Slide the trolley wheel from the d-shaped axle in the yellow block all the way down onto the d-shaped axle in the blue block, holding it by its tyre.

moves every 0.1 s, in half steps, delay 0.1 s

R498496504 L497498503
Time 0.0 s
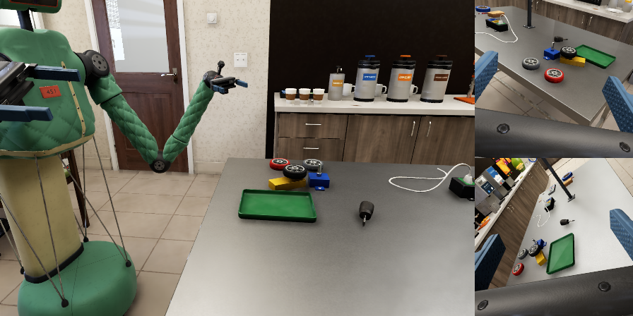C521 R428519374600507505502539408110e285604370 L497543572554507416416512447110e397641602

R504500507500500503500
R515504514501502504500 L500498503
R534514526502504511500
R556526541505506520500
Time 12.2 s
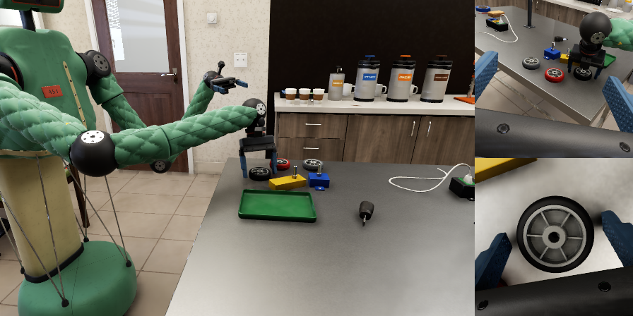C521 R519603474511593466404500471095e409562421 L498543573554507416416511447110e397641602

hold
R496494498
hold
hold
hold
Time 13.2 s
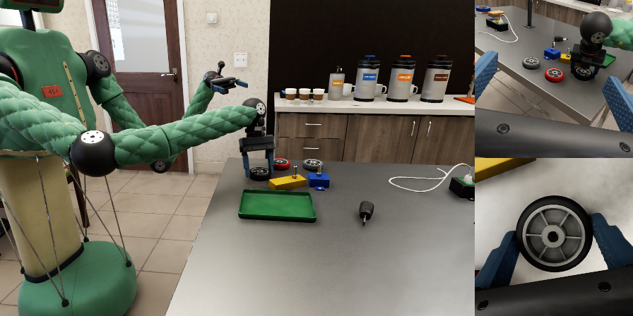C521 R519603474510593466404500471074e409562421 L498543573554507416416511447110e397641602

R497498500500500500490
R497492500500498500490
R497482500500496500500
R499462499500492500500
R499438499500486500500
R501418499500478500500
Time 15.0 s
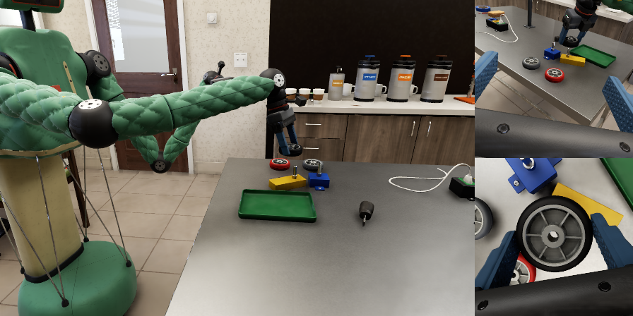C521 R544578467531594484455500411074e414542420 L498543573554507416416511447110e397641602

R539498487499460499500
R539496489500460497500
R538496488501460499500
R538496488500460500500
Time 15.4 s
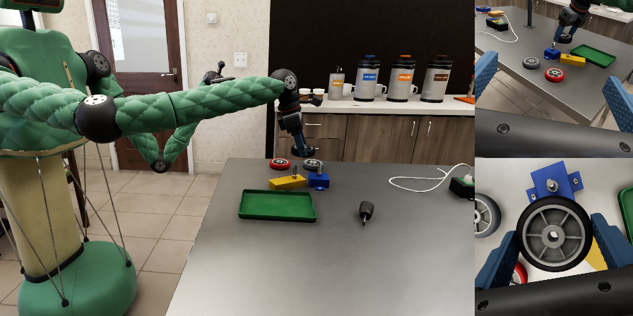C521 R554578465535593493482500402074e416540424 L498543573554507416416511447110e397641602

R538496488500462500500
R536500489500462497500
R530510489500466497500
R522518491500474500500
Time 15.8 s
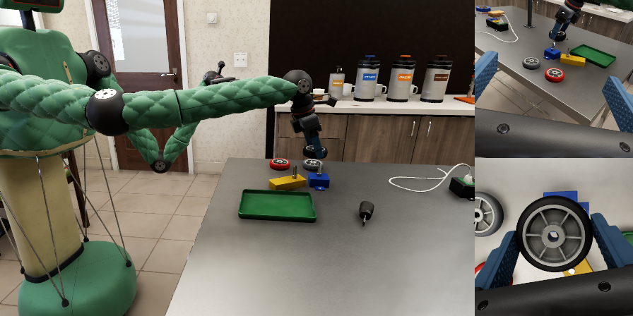C521 R562578463535594504511500401074e419537431 L498543573554507416416511447110e397641602

R509518495500486500500
R499510499
hold
R494496500
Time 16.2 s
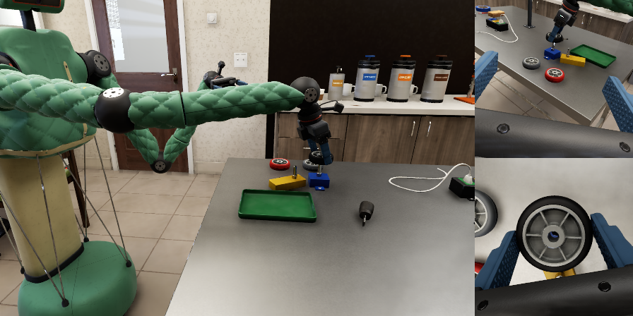C521 R566583461534594508523500403074e421538436 L498543573554507416416511447110e397641602

hold
hold
R496496498
R496500498
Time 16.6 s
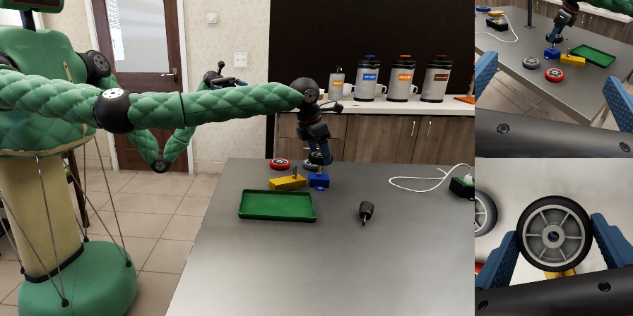C521 R566583462534594508523500403074e421538436 L498543573554507416416511447110e397641602

R496502498
R494504500
R494502500
R494502500
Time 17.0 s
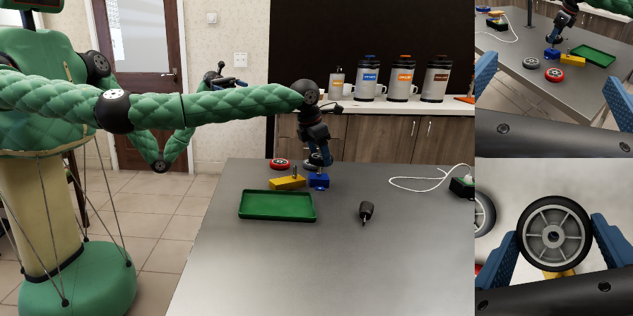C521 R566584462534594508523500403074e421538436 L498543573554507416416511447110e397641602

R496500498
R494502500
R494504500
R494506500
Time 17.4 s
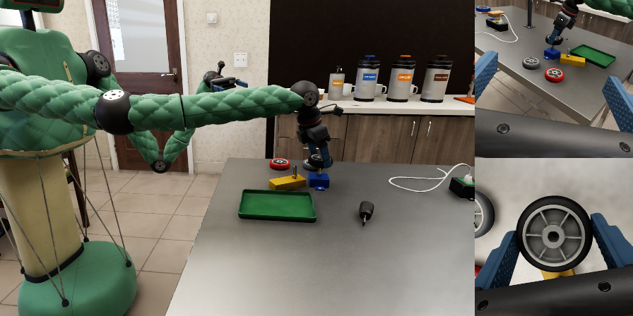C521 R566585461534594508523500403074e421539436 L498543573554507416416511447110e397641602

R494506500
R494506500
R494508500
R494508500
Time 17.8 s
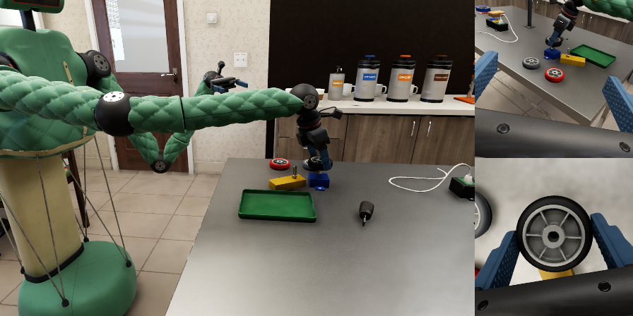C521 R566588461535594508523500403074e421540436 L498543573554507416416511447110e397641602

R494508500
R494506500
R494506500
R494506500
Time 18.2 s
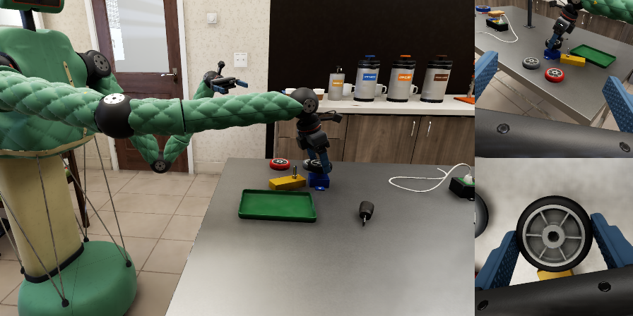C521 R566590461535593508523500403074e420541436 L498543573554507416416511447110e397641602

R494506500
R494506500
R494504500
hold
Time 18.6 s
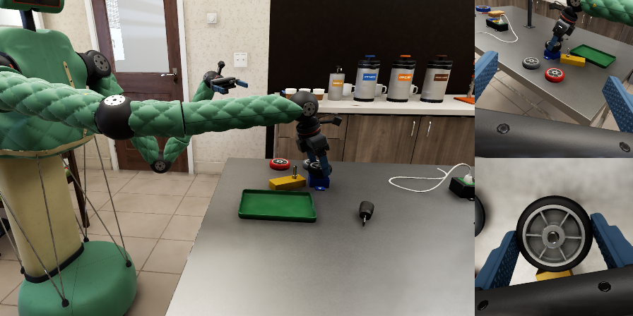C521 R566592461535593508523500403074e420542437 L498543573554507416416511447110e397641602

hold
R494496500
hold
hold
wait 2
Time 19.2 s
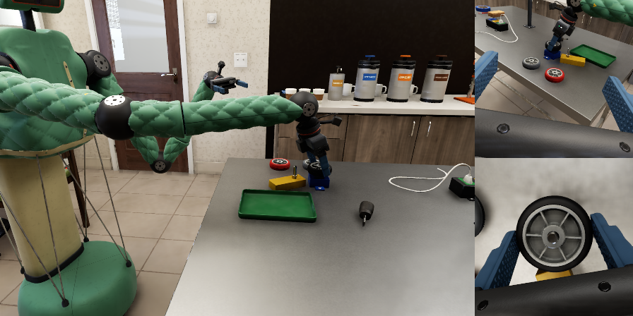C521 R566592461535593508523500403074e420542437 L498543573554507416416511447110e397641602

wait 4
R494496500500500500536
R494498500
R494500500
hold
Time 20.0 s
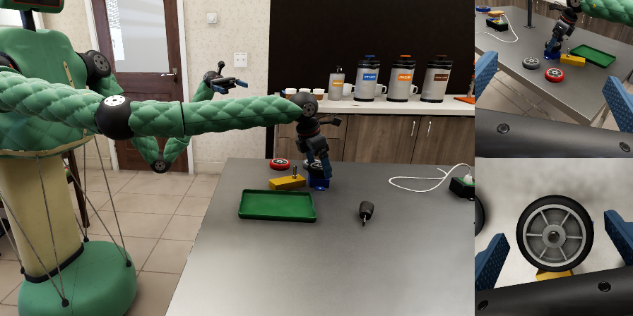C521 R566593462535593508523500403109e420543437 L498543573554507416416511447110e397641602

hold
hold
R494490500
R493482498
R490466498
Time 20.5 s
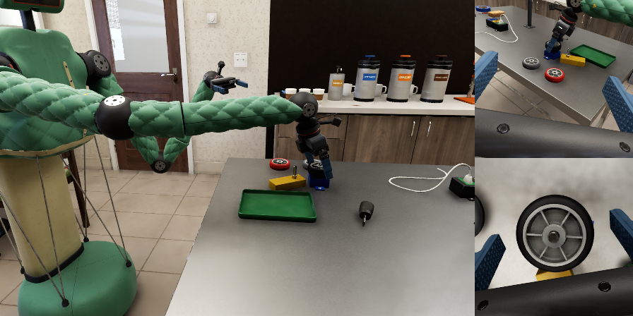C521 R566592462534594508523500403110e420543437 L498543573554507416416511447110e397641602

R486450496
R485432495
R482420495
R480416496
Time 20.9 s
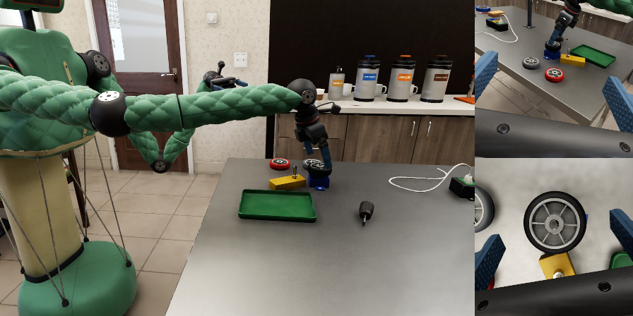C521 R564582461535593508523500403110e419539433 L498543573554507416416511447110e397641602

R482424495
R485440498
R489460499
R493476498
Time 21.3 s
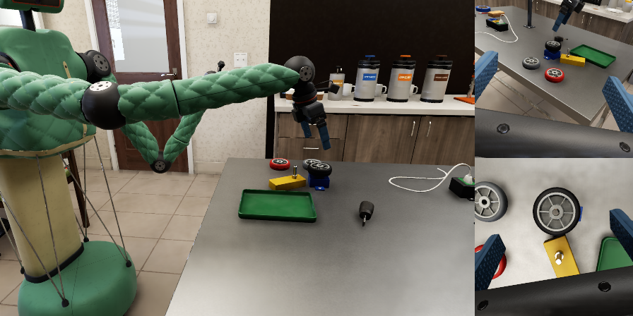C521 R561568460535593508523500403110e418533428 L498543573554507416416511447110e397641602

hold
hold
hold
hold
hold
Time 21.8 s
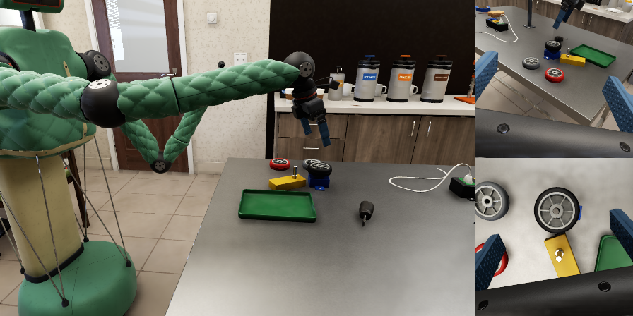C521 R561566460535593508523500403110e418531427 L498543573554507416416511447110e397641602

R495496497
hold
hold
hold
hold
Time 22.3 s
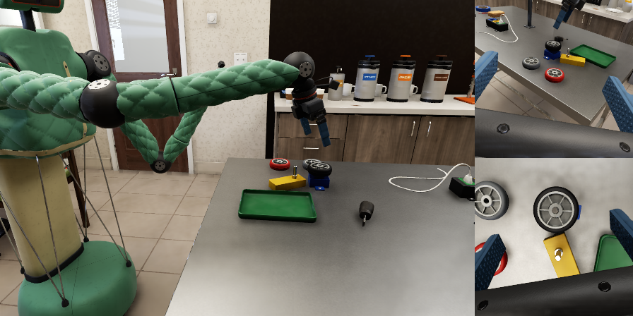C521 R560566460535594508523500403110e418532427 L498543573554507416416511447110e397641602

hold
hold
hold
hold
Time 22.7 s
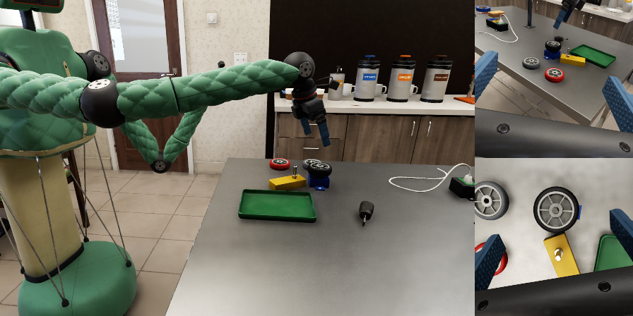C521 R560566460535594508523500403110e418532427 L498543573554507416416511447110e397641602

hold
hold
hold
hold
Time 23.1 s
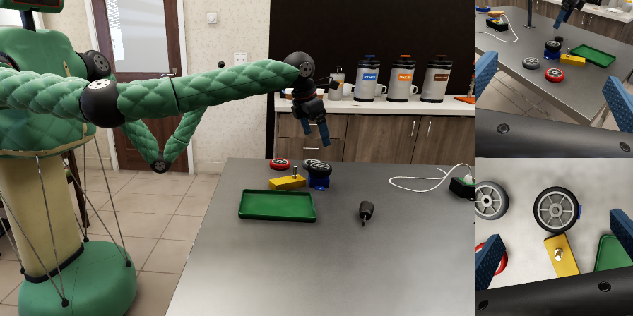C521 R560566460535594508523500403110e418532427 L498543573554507416416511447110e397641602

done
